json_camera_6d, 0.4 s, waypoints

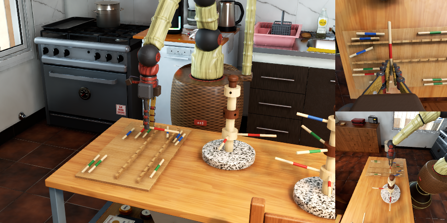R -78 49 1709, -3 92 38, -33 35 -88, 8. Base. Camera 795, 0 -92 -38
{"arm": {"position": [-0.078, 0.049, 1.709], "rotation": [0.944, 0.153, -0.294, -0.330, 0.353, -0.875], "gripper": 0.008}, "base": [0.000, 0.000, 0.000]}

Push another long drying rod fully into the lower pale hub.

{"arm": {"position": [0.049, 0.018, 1.661], "rotation": [0.937, 0.240, -0.255, -0.329, 0.355, -0.875], "gripper": 0.000}, "base": [0.000, 0.000, -0.001]}
